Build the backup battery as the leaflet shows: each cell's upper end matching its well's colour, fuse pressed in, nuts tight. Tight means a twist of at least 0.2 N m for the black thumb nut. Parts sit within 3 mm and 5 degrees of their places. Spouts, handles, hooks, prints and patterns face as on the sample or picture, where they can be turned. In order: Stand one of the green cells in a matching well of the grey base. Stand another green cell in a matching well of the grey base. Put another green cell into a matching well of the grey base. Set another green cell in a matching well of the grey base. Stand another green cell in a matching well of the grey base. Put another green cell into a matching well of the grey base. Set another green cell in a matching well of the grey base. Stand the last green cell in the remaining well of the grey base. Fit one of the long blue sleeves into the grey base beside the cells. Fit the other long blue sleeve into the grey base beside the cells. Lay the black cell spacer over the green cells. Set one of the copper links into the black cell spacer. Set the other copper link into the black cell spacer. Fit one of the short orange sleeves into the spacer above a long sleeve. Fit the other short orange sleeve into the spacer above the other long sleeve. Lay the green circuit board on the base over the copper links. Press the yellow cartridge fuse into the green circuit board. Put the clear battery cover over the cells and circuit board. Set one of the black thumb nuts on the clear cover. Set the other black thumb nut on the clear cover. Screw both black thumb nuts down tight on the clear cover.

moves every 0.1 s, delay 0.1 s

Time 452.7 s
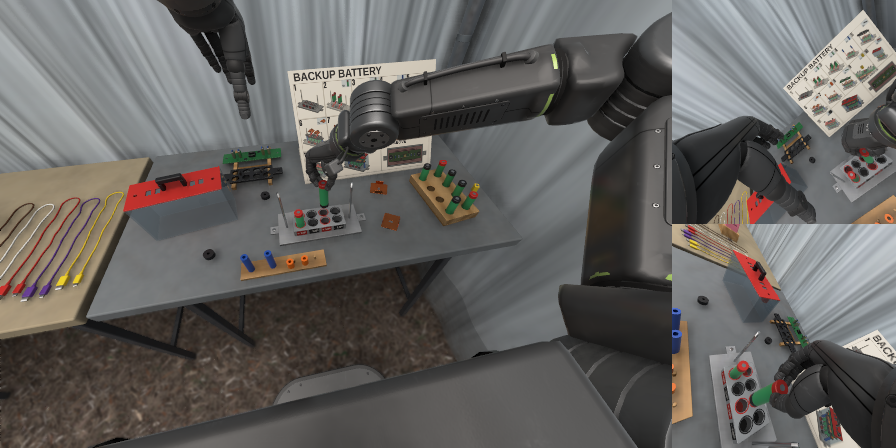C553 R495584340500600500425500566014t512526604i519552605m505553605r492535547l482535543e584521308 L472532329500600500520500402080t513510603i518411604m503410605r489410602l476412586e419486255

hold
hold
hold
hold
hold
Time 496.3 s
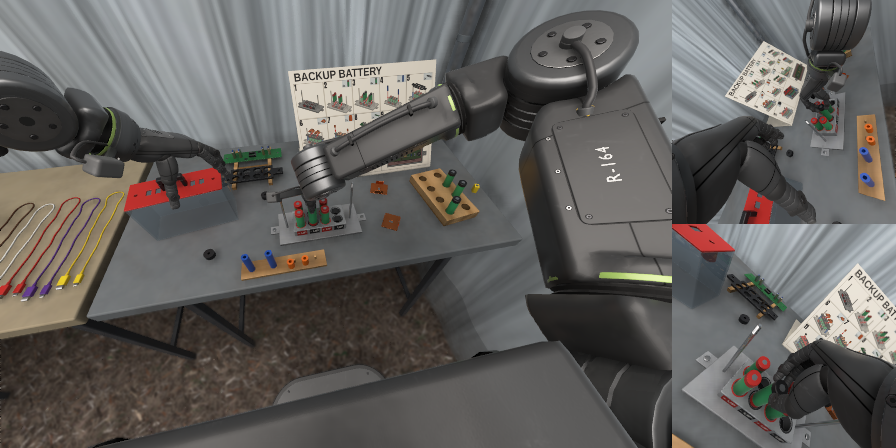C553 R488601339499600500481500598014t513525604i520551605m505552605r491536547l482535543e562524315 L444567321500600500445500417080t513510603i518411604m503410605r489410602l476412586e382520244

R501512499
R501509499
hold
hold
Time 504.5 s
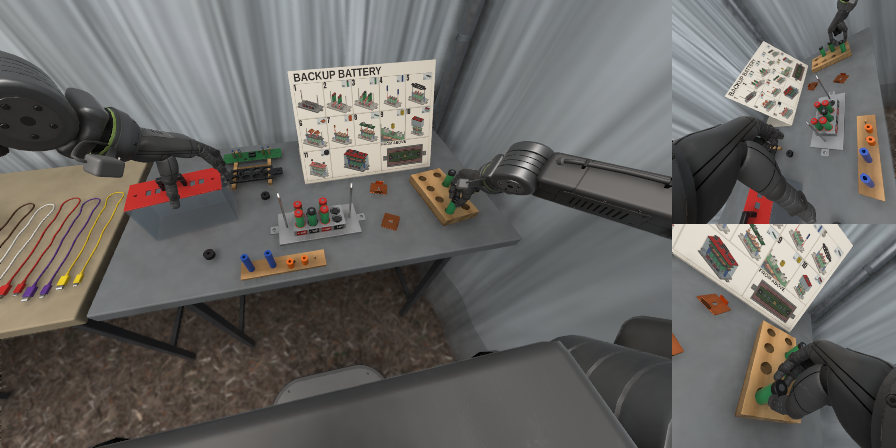C553 R579605350500600500507500600017t512524604i520553605m505554605r492534555l482533550e626547269 L444567321500600500445500417080t513510603i518411604m503410605r489410602l476412586e382520244

R499493499r500500497l501500498
R499486499t501512496i499494498m500493497l501500498
R499478500m500493498r500500498
R498473501500501500500i499493499r500500498l500500498
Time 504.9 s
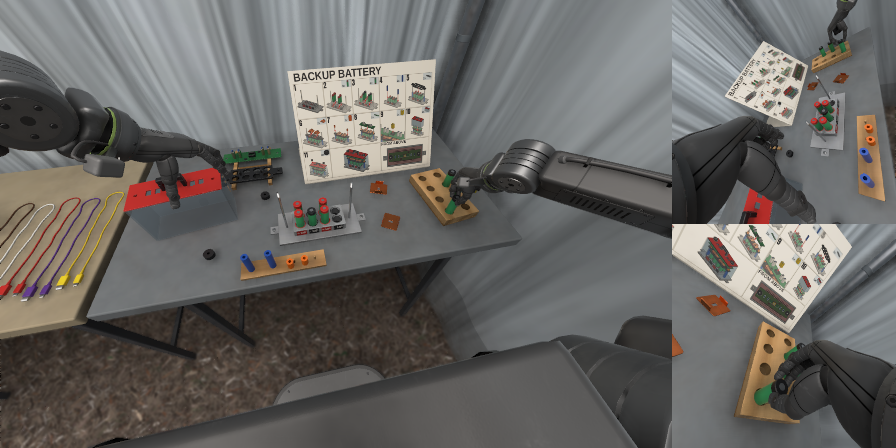C553 R579604350500600500507500600014t514526603i520553605m505553605r492533553l483533548e626547268 L444567321500600500445500417080t513510603i518411604m503410605r489410602l476412586e382519244

R495465508500503500500t501513496i499493498m500492497r500500498l500500498
R489457516500506499500t501515496i499492498r500500498
R483450523500508499500t501516495r500500498l500500498
R477448525500508500500m500492497r500501498
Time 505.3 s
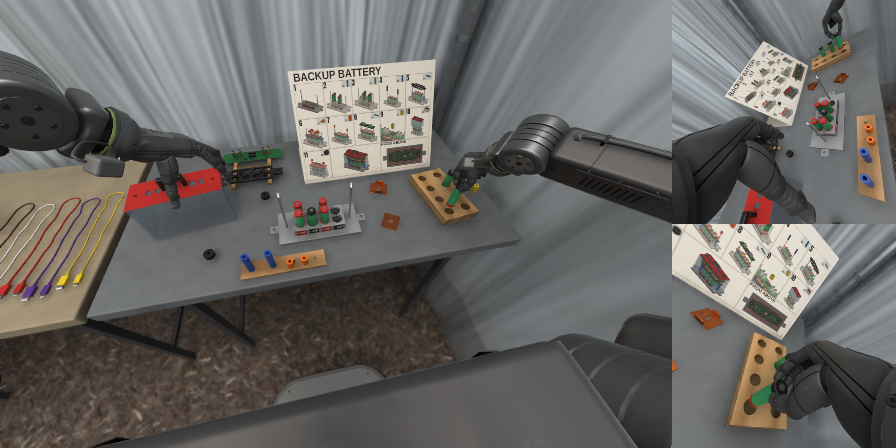C553 R578593352500600500510500600014t513526604i520552605m505552605r492533550l482533545e625544271 L444567321500600500445500417080t513510603i518411604m503410605r489410602l476412586e382520245

R468449524500507500500l500501499
R459454521500505500500
R449463517e467466538
R443471513501500500500m499491496r500501499l500501499e463467536
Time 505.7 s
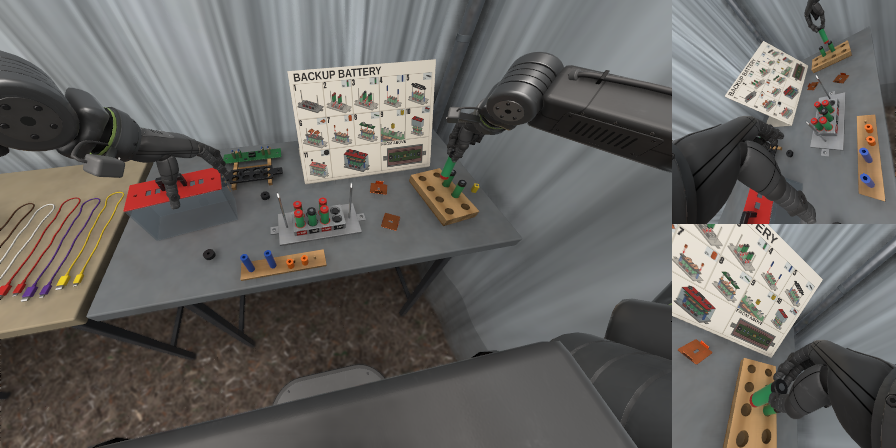C553 R568577360500600499518501598014t513526604i520552605m505553605r492534548l482534544e617534283 L444567321500600500445500417080t513510603i518411604m503410605r489410602l476412586e382519244

R438477510501498500500e460466533
R437480508e455463530
R436482507500498500500e452465528
R436482507500498500500r499501499l500501500e449469526
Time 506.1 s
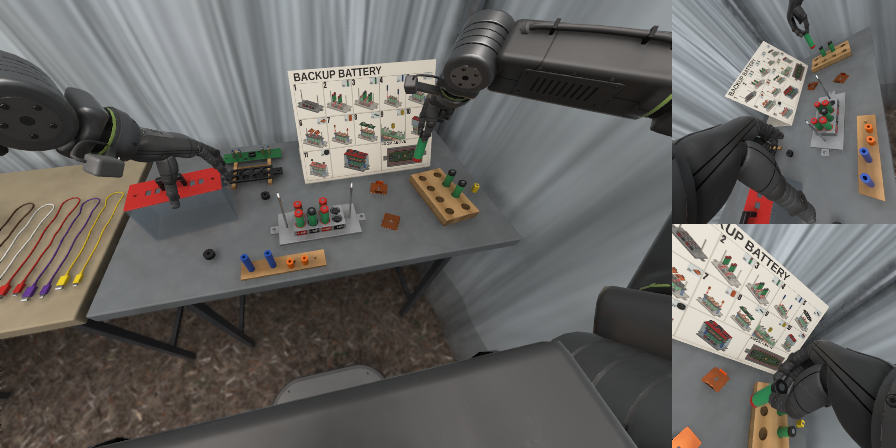C553 R549568365501600500518500598014t513526604i520552605m504552605r492535548l482535543e605523294 L444567321500600500445500417080t513510603i518411604m503410605r489410602l476412586e382519244

R436483507500497500500e446470522
R436483506e445474519
R436488501501498501500e447480516
R438496493e450486514
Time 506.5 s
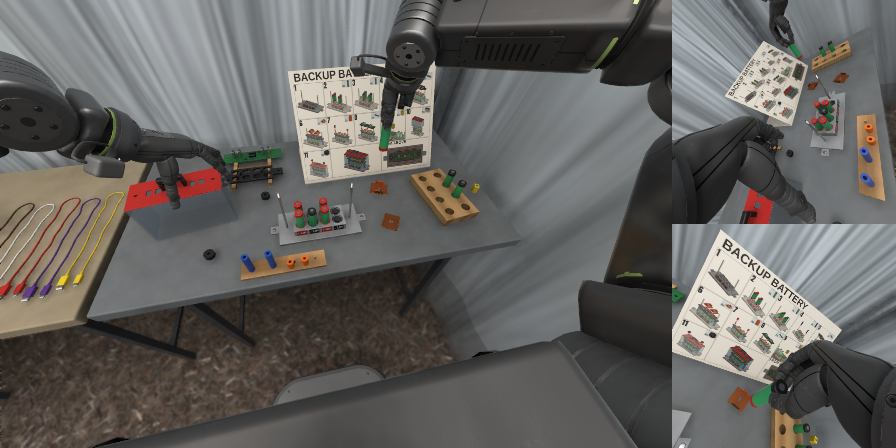C553 R527563367501600499515501599014t513526604i520552605m504552605r491536547l482535543e587512302 L444567321500600500445500417080t513510603i518411604m503410605r489410602l476412586e382519244

R448510479501502501500e456485507
R461524467500507500500e464486503
R475535457500510500500e474491502
R485540453500511500500e477491500
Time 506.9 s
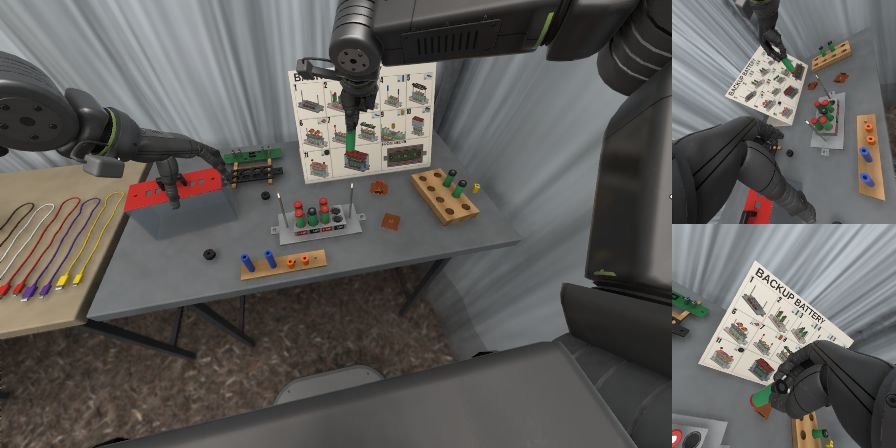C553 R509565362501600500517500599014t513526604i520552605m504552605r491536547l482536543e572507305 L444567321500600500445500417080t513510603i518411604m503410605r489410602l476412586e382519244

R491542453500510500500e476491499
R493540456500509500500e476494500
R495534466499507500500e480500503
R497526477499505500500
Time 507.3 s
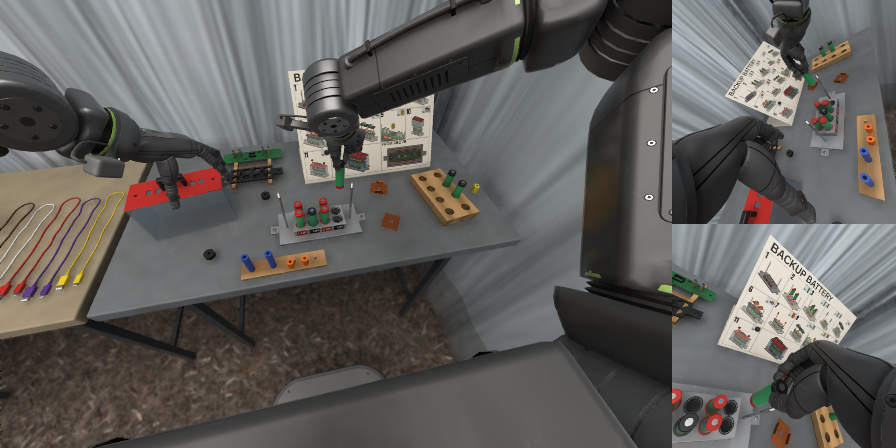C553 R504578347501600501528499596014t513526604i520552605m504552605r491536547l482536543e564504305 L444567321500600500445500417080t513510603i518411604m503410605r489410602l476412586e382520244

R500516488
hold
R501502498
hold
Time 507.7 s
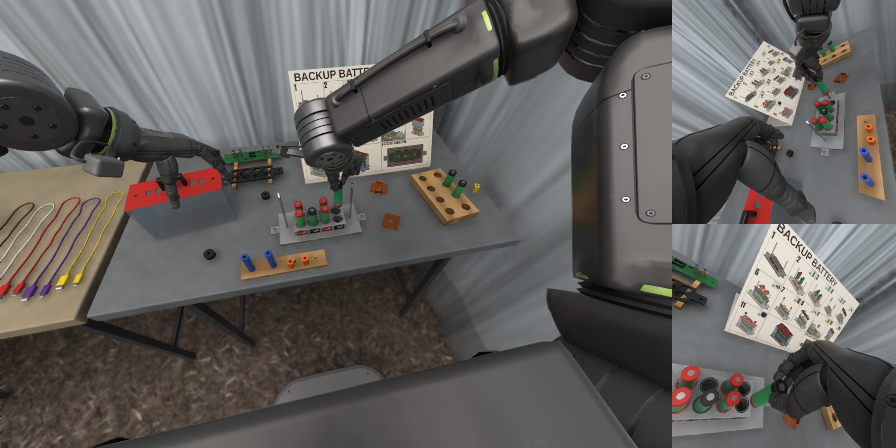C553 R503585342501600500533500595014t513526604i520552605m504552605r491536547l482536543e561505306 L444567321500600500445500417080t513510603i518411604m503410605r489410602l476412586e382519244

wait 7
R502499499
hold
hold
hold
